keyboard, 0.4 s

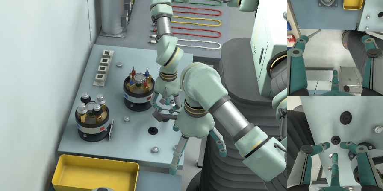R 101 1207 1174, 0 100 0, -74 0 67, 31, tips 0 -24 146, 20 12 146, -20 12 146. L 137 937 760, 0 100 0, -40 0 92, 142, tips 0 82 147, 71 -41 147, -71 -41 147. Base. Camera 1266, 1 70 71, 100 -2 0

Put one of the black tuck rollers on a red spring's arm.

R> f9 w1 x1
